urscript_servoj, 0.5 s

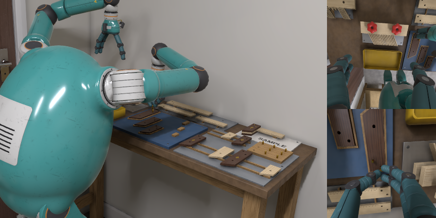R joints 102 34 -63 84 87 -95 -18, 513 4 37, -3 6 -100, 2 100 6, 0, tips 0 -9 145, 12 7 147, -12 5 146. L joints 122 74 -66 106 -65 106 -25, 439 198 237, 0 0 -100, 0 -100 0, 126, tips 0 75 145, 12 -74 147, -12 -74 147. Torso joints 417. Base. Camera -848 -1065 640, 75 56 -34, 61 -79 5
servoj([1.7818, 0.5970, -1.0960, 1.4679, 1.5119, -1.6662, -0.3140]) # right
rq_move(255) # right
set_thumb([0.000, -0.009, 0.145]) # right
set_index([0.012, 0.007, 0.147]) # right
set_middle([-0.012, 0.005, 0.146]) # right
servoj([2.1373, 1.2914, -1.1437, 1.8558, -1.1347, 1.8497, -0.4367]) # left
rq_move(0) # left
set_thumb([0.000, 0.075, 0.145]) # left
set_index([0.012, -0.074, 0.147]) # left
set_middle([-0.012, -0.074, 0.147]) # left
set_torso([0.417])
set_base([0.000, 0.000, 0.0000])

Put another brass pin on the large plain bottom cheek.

servoj([1.7714, 0.5942, -1.1013, 1.4664, 1.5027, -1.6567, -0.3170]) # right
set_thumb([0.000, -0.006, 0.144]) # right
set_index([0.012, 0.003, 0.145]) # right
set_middle([-0.012, 0.004, 0.146]) # right
